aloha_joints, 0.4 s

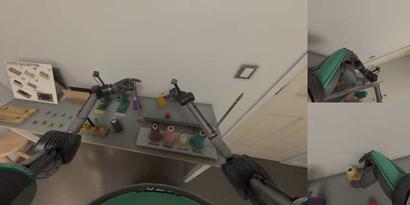R joints 29 12 -29 81 5 -45 83, 642 -52 132, 41 63 -66, 84 -54 1, 45, tips 15 6 124, 15 88 125, 6 44 74, -10 40 66, -21 39 60. L joints 38 21 -11 53 118 -76 9, 569 145 256, -31 -94 17, -94 33 12, 45, tips 14 -6 124, 15 -88 125, 7 -44 74, -10 -40 66, -21 -39 60. Torso joints 384. Base. Head 4 44. Camera 90 6 596, 71 5 -71, 7 -100 0
[0.661, 0.369, -0.189, 0.919, 2.056, -1.327, 0.154, 0.47, 0.014, -0.006, 0.124, 0.015, -0.088, 0.125, 0.007, -0.044, 0.074, -0.010, -0.040, 0.066, -0.021, -0.039, 0.060, 0.503, 0.204, -0.515, 1.421, 0.088, -0.781, 1.443, 0.47, 0.015, 0.006, 0.124, 0.015, 0.088, 0.125, 0.006, 0.044, 0.074, -0.010, 0.040, 0.066, -0.021, 0.039, 0.060, 0.384, 0.000, 0.000, 0.000, 0.069, 0.768]

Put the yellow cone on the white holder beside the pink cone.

[0.662, 0.369, -0.189, 0.916, 2.056, -1.328, 0.153, 0.47, 0.014, -0.006, 0.124, 0.015, -0.088, 0.125, 0.007, -0.044, 0.073, -0.010, -0.040, 0.066, -0.021, -0.039, 0.060, 0.529, 0.204, -0.539, 1.386, 0.069, -0.773, 1.488, 0.47, 0.015, 0.006, 0.124, 0.015, 0.088, 0.125, 0.006, 0.044, 0.074, -0.010, 0.040, 0.065, -0.021, 0.039, 0.060, 0.384, 0.000, 0.000, 0.000, 0.069, 0.767]
